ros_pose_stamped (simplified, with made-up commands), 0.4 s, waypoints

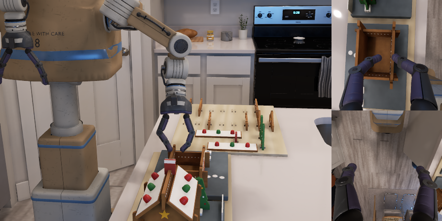R 347 7 290, 0 0 -100, 0 100 0, 126, tips 0 -74 146, 0 74 147. L 405 480 112, 47 5 -88, 8 -100 -1, 21, tips 0 19 146, 0 -18 146. Base. Camera 1588 616 604, -94 -13 -30, -13 99 -2
right_pose: {position: {x: 0.3473, y: 0.0066, z: 0.2905}, orientation: {x: 0.000, y: -1.000, z: 0.001, w: 0.001}}
right_gripper: {position: 0.1261}
right_thumb: {thumb_x: 0.0000, thumb_y: -0.0744, thumb_z: 0.1461}
right_index: {index_x: 0.0000, index_y: 0.0736, index_z: 0.1467}
left_pose: {position: {x: 0.4049, y: 0.4802, z: 0.1121}, orientation: {x: -0.969, y: -0.038, z: -0.242, w: 0.015}}
left_gripper: {position: 0.0205}
left_thumb: {thumb_x: 0.0000, thumb_y: 0.0188, thumb_z: 0.1456}
left_index: {index_x: 0.0000, index_y: -0.0183, index_z: 0.1464}
base: {forward: 0.0000, left: 0.0000, turn_left: 0.000}

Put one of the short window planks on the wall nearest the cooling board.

right_pose: {position: {x: 0.3472, y: 0.0075, z: 0.2905}, orientation: {x: 0.000, y: -1.000, z: 0.001, w: 0.000}}
left_pose: {position: {x: 0.3493, y: 0.5576, z: 0.1318}, orientation: {x: -0.938, y: -0.263, z: -0.225, w: 0.024}}
left_gripper: {position: 0.0206}
left_thumb: {thumb_x: 0.0000, thumb_y: 0.0191, thumb_z: 0.1455}
left_index: {index_x: 0.0000, index_y: -0.0189, index_z: 0.1465}
